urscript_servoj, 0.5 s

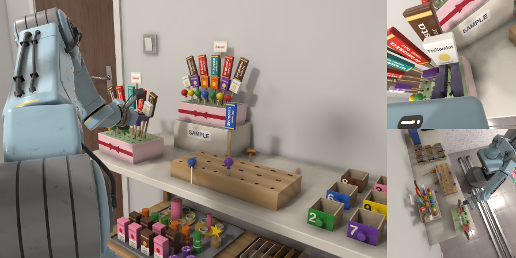R joints -61 58 -19 79 -115 49 -27, 637 475 158, 97 0 -23, -9 -92 -38, 7. Torso joints 505. Base. Camera -94 -319 391, 76 61 -25, 63 -78 1
servoj([-1.0722, 1.0153, -0.3366, 1.3829, -2.0107, 0.8617, -0.4778])
rq_move(232)
set_torso([0.505])
set_base([0.000, 0.000, 0.0000])

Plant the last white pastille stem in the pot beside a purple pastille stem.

servoj([-1.0704, 1.0362, -0.3347, 1.3670, -2.0087, 0.8653, -0.4720])
rq_move(255)
set_base([0.000, 0.000, -0.0001])
